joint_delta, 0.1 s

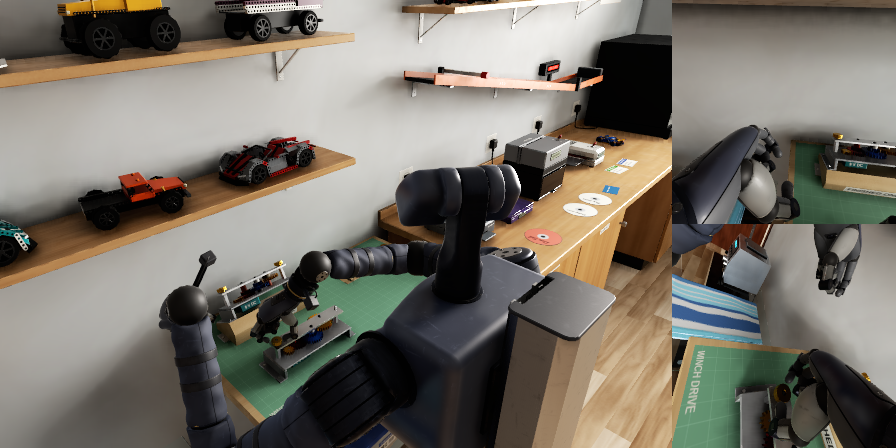R joints 67 18 -72 105 55 -71 26, 478 82 79, 0 0 -100, 57 82 0, 17, tips 17 25 106, 17 69 108, 6 44 74, -10 40 66, -21 39 60. L joints 33 22 1 121 33 -100 56, 560 227 192, 26 -55 -79, -91 -42 0, 22, tips 16 -21 106, 17 -72 108, 6 -43 74, -10 -41 66, -21 -39 59. Torso joints 599. Base. Camera -296 554 848, 67 -59 -45, -67 -75 -3

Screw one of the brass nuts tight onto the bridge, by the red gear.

R500500500500500500500493t501505500i501495500m500500500r500500499l500500500 L500500500500500500500501t500500500i500500500m500500500r500500499l500500500 B500500500
